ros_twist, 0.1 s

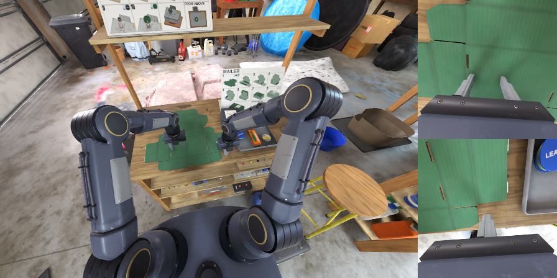R 438 -194 906, 0 0 -100, -1 -100 0, 0. L 541 68 895, 1 0 -100, 0 -100 0, 60. Base. Head -12 52. Camera 44 -16 1562, 61 -12 -78, -20 -98 0

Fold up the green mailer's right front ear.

right_twist: {linear: {x: 0.003, y: -0.001, z: -0.005}, angular: {x: 0.04, y: 0.03, z: 0.04}}
right_gripper: {position: 0.000}
left_twist: {linear: {x: 0.000, y: 0.000, z: 0.000}, angular: {x: 0.00, y: 0.00, z: 0.00}}
left_gripper: {position: 0.060}
cmd_vel: {linear: {x: 0.000, y: 0.000}, angular: {z: 0.00}}
head: {pan: 0.00, tilt: 0.00}
